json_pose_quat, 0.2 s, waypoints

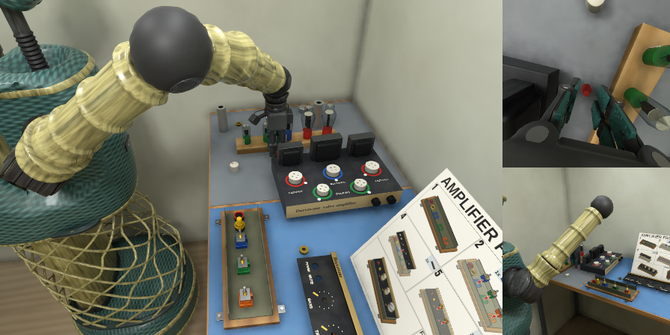R 667 -40 52, 0 0 -100, 2 100 0, 31. Base. Camera 525 -875 685, 5 76 -64, 99 -11 -5
{"arm": {"position": [0.667, -0.040, 0.052], "rotation": [0.002, 0.010, 1.000, -0.001], "gripper": 0.031}, "base": [0.000, 0.000, 0.000]}

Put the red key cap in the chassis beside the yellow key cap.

{"arm": {"position": [0.667, -0.040, 0.037]}}
